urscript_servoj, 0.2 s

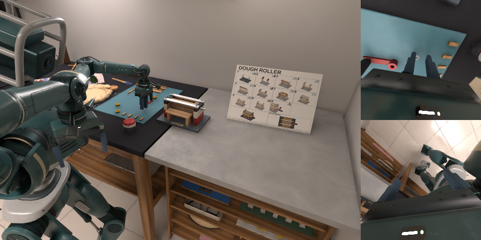R joints 152 40 -104 140 -37 77 -36, 199 -120 1133, 0 -1 -100, -84 -54 1, 110. L joints 90 103 -96 101 -83 89 -31, 284 533 938, -8 -14 -99, -49 -86 16, 26. Torso joints 402. Base. Camera 469 -648 1573, 2 85 -52, 100 -2 0
servoj([2.6589, 0.6984, -1.8194, 2.4373, -0.6494, 1.3406, -0.6260]) # right
rq_move(0) # right
servoj([1.5631, 1.7908, -1.6680, 1.7712, -1.4550, 1.5463, -0.5423]) # left
rq_move(195) # left
set_torso([0.402])
set_base([0.000, 0.000, 0.0000])

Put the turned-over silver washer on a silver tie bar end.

servoj([2.6589, 0.6968, -1.8218, 2.4401, -0.6515, 1.3362, -0.6248]) # right
servoj([1.6286, 1.8592, -1.6734, 1.8574, -1.5485, 1.5501, -0.5088]) # left
set_torso([0.403])
set_base([0.000, 0.000, 0.0001])
